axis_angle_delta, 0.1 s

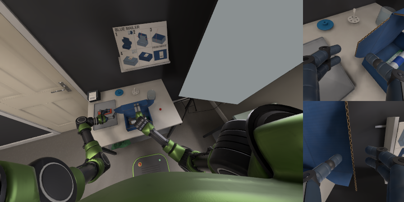R 538 34 268, 96 11 -25, 25 3 97, 43, tips 0 -30 145, 12 30 146, -12 29 146. L 566 267 199, 71 -47 -53, -55 -83 0, 46, tips 0 32 146, 12 -31 147, -12 -31 146. Base. Camera 104 -10 1013, 53 -10 -84, -18 -98 0

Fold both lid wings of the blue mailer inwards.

right position: -3.1 -2.9 1.6; rotation: 0.56 0.80 -0.24 8.5; gripper: 4.6; thumb: 0.0 -0.2 0.0; index: 0.0 0.2 0.0; middle: 0.0 0.2 0.0
left position: -0.1 0.0 0.1; thumb: 0.0 0.0 0.0; index: 0.0 0.0 0.0; middle: 0.0 0.0 0.0
base: 0.0 0.0 0.0
